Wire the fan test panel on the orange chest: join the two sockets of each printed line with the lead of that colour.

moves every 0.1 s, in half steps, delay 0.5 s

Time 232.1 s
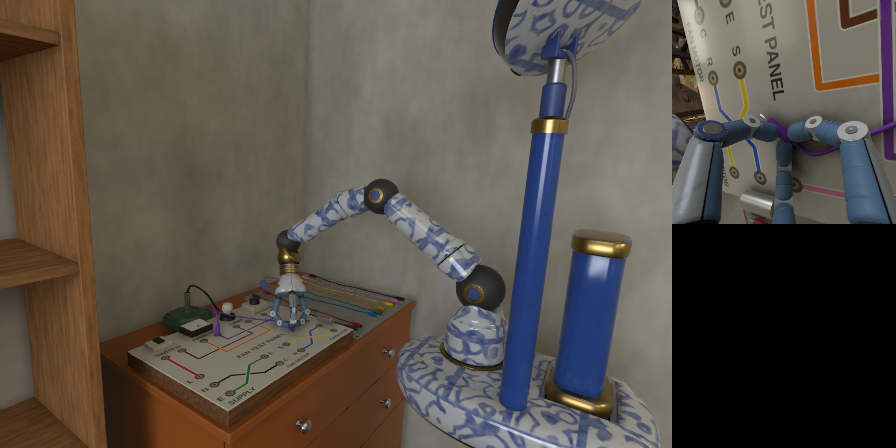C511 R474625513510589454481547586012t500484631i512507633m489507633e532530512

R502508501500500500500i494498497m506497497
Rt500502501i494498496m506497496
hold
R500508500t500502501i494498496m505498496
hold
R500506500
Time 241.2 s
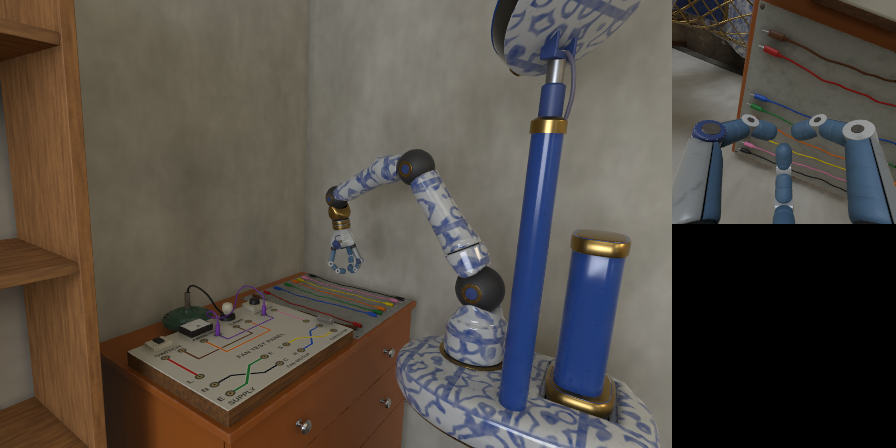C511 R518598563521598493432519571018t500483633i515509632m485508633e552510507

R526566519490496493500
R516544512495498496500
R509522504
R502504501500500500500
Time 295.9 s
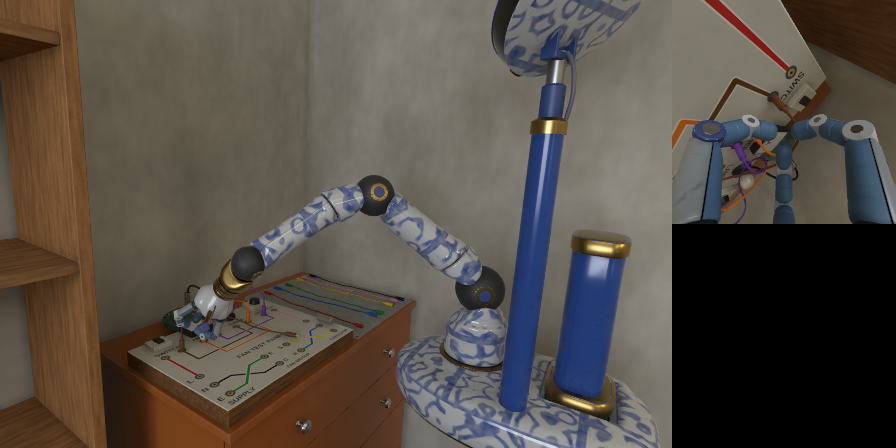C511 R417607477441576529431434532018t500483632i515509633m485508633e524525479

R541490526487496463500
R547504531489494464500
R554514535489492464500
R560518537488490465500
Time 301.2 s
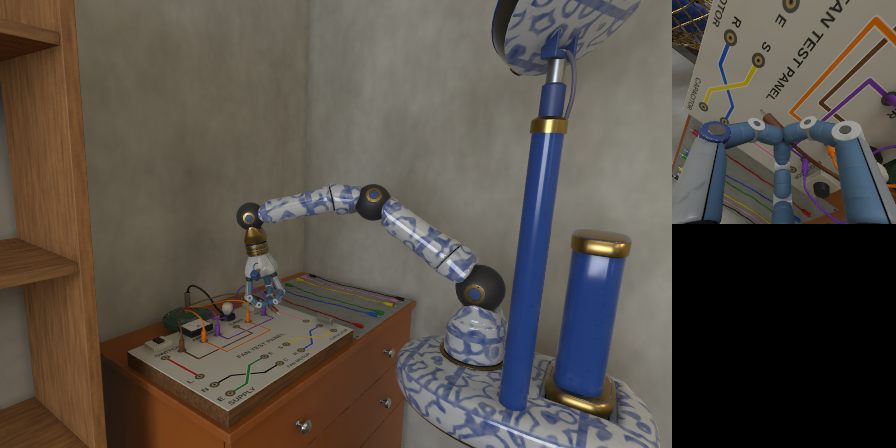C511 R457605507517598501414515550003t500490629i509502632m491503632e526533506

R443494526515514529500
R449498524516512532500t500501500
R463502513518510531500e512480493
R479504501521508530500
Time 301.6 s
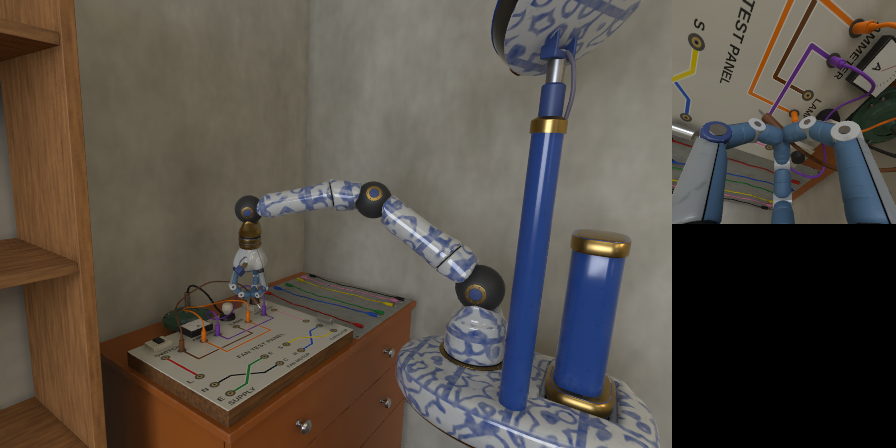C511 R443602514497599513420490559002t500490629i508502632m491502632e526531503

R496510489521504530500
R513516482524502529500t500501500
R524522478526500525500
R525528476525500523500
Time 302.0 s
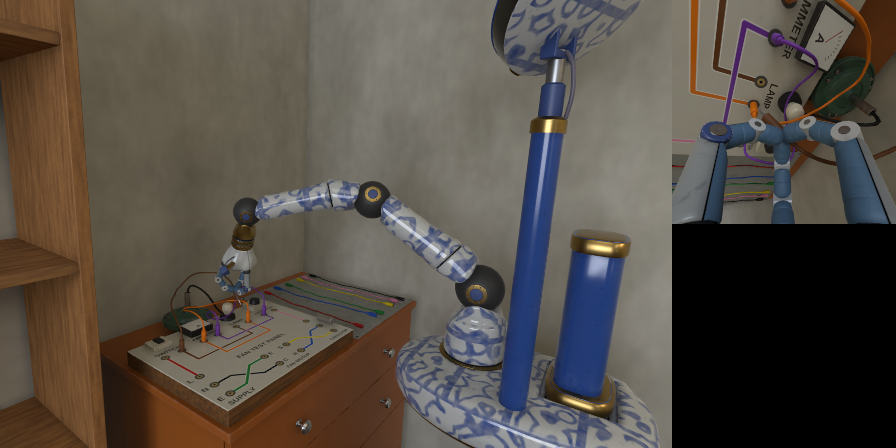C511 R431601519478594526432466564002t500491630i508502632m491502632e525531501

R518534480517500519500m509497495
R512538488510500511500
R506532496506500505500
Ri490497494
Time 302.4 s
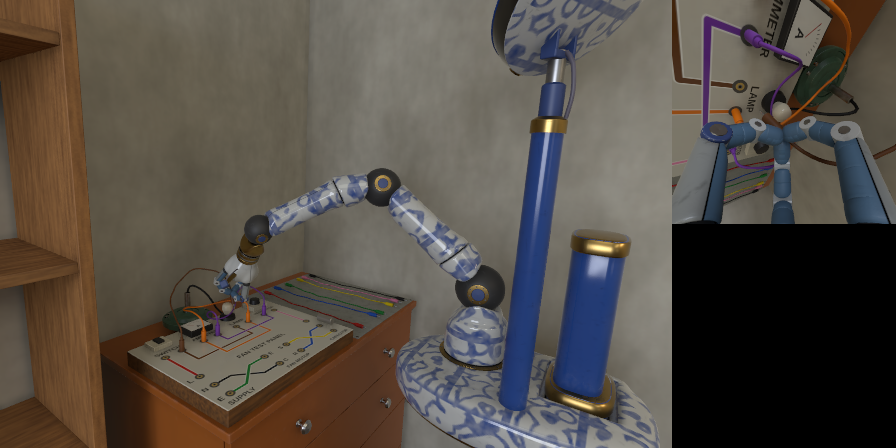C511 R430603518460581543444441558002t500491630i508502632m491502632e530522495

Rt500502500
hold
hold
Rt500502499m510497494
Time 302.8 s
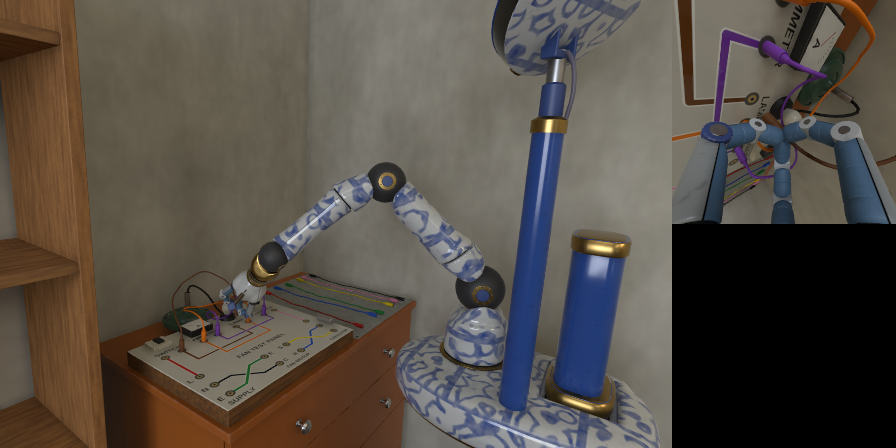C511 R434610514450570551451429550002t500491630i508502633m492502633e530518484

hold
R499506497
R498516495499500502500
R499518497
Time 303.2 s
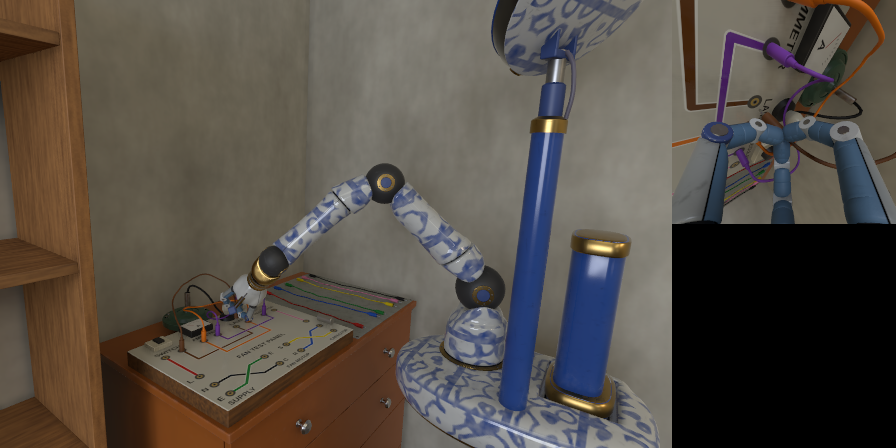C511 R434611514450569552451428549002t500491630i508502633m491502633e530519483

R499516506
R499512511
R500508509
R501506503
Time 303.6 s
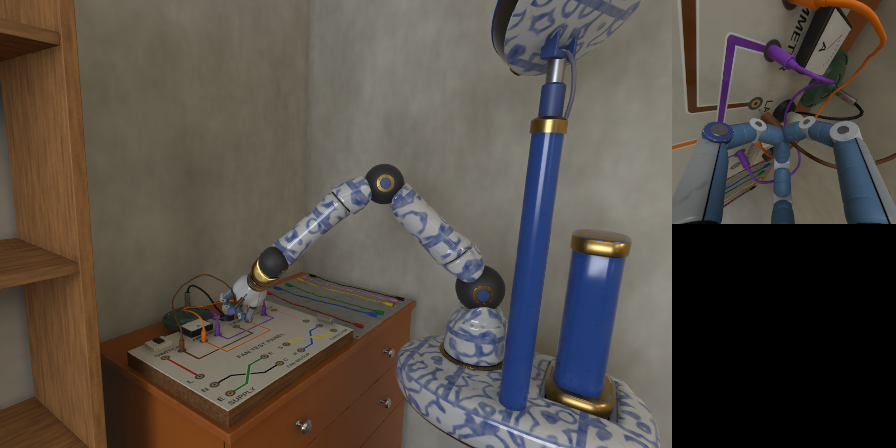C511 R433612514450569552452428550001t500491630i508502633m492502633e529519483

hold
hold
hold
hold
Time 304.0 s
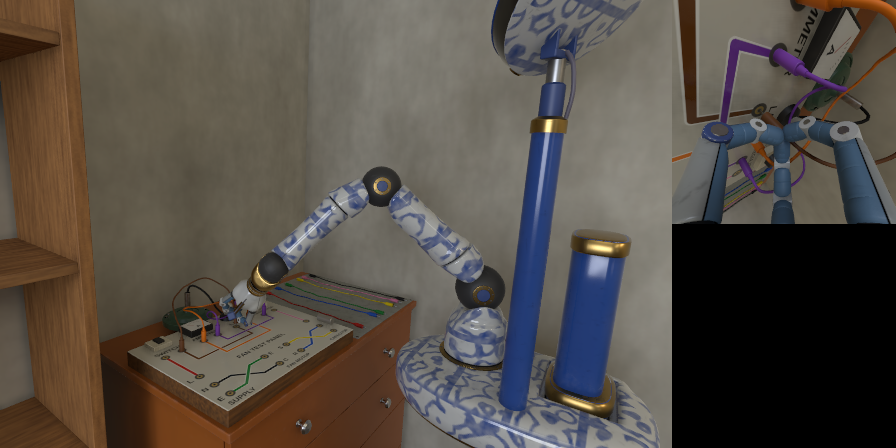C511 R433615515450569552452428550001t500491630i508502633m492502633e528521483

R504506495t500505498i486494490m513495490
R506508492500498500500t500506497i484493488m515494488
R505514494t500506496i484493487m516493487
R501518498t500506496i483492487
R501522498
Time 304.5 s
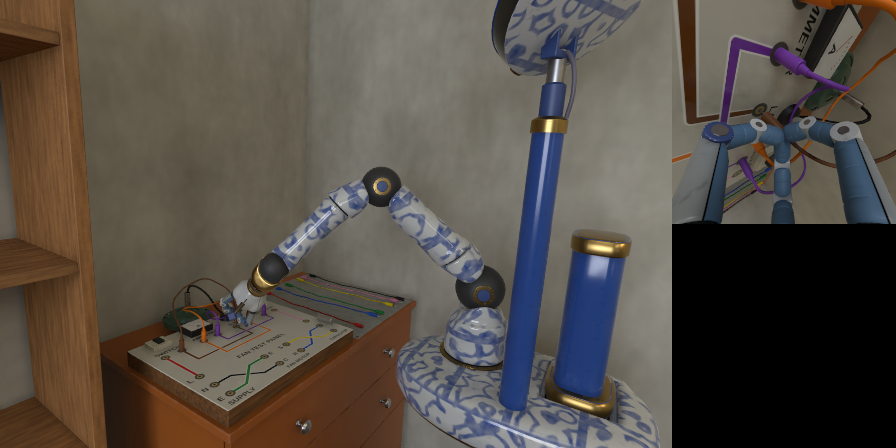C511 R433615515449569552452428550001t500491630i508502633m492502633e528521483

R500524500
R500522500499500497500
R499516502
R499516502
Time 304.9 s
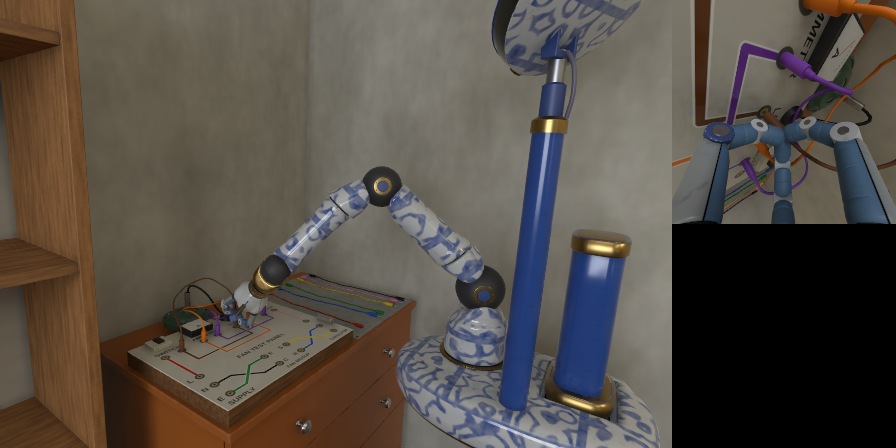C511 R434616514449569552452427549001t500492630i508503634m492503633e528521483

hold
R499514502
R499508502t500502498i489494491m511495491
R499500502t500495501i499500496m501500496
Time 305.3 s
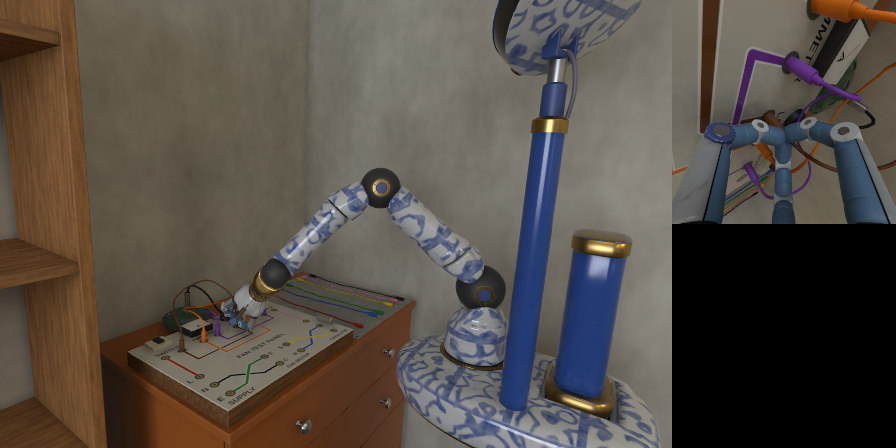C511 R434618514449569552452427549001t500493630i508504634m492504633e527522482

R503494499t500491503i506504499m495504499
R508488493t500491503i507506500m493505500
R517476484m494505501
R525464476m497502501
R537444464i501500500
